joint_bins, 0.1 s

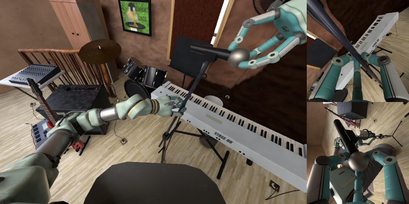R joints 101 58 -53 100 -90 117 -43, 416 -223 1395, 7 67 -74, -41 -65 -64, 46, tips 0 -31 145, 28 16 147, -26 17 146. L joints 56 24 -68 123 -159 59 -81, 467 -121 1131, 40 -83 -39, -91 -40 -9, 8, tips 0 18 147, 8 -5 147, -7 -7 147. Torso joints 491. Camera 108 -1 1527, 69 3 -72, 4 -100 0

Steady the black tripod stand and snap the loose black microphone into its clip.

128 128 128 128 128 128 128 89 128 127 128 129 128 128 127 129 128 128 128 128 128 128 128 128 24 128 129 128 129 127 128 127 128 128 128
